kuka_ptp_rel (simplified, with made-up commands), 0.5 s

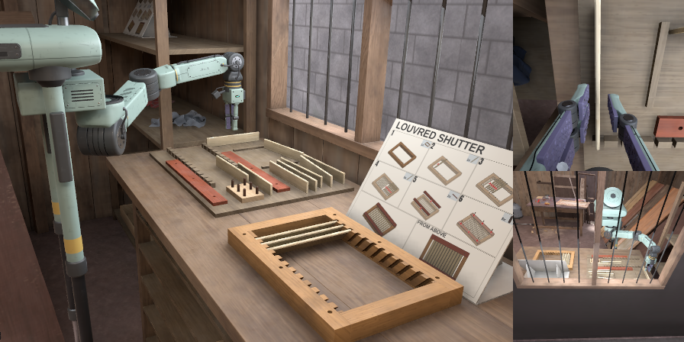R joints -60 105 90 57 -102 -98 2, 783 335 90, 0 1 -100, 1 -100 -1, 23. Torso joints 618. Base. Camera -10 -1395 541, 44 84 -32, 89 -46 1

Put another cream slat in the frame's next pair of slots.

PTP_REL {A1 -0.49, A2 -2.77, A3 0.49, A4 1.59, A5 1.95, A6 2.15, A7 -0.72}
